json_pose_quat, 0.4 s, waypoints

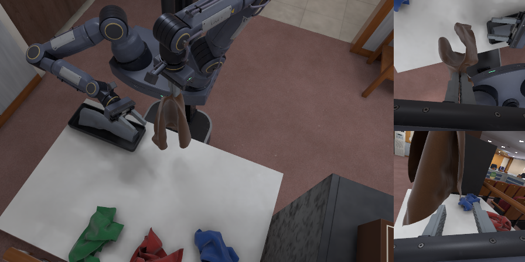R 394 58 1034, 35 94 -5, 89 -31 35, 45. L 345 189 1252, 0 1 -100, -34 -94 -1, 2. Base. Camera 799 403 1940, -45 -13 -88, -36 93 5
{"right": {"position": [0.394, 0.058, 1.034], "rotation": [0.288, -0.511, -0.513, -0.627], "gripper": 0.045}, "left": {"position": [0.345, 0.189, 1.252], "rotation": [0.004, -0.985, 0.174, -0.002], "gripper": 0.002}, "base": [0.000, 0.000, 0.000]}

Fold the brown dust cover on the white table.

{"right": {"position": [0.394, 0.057, 1.033]}, "left": {"gripper": 0.000}}
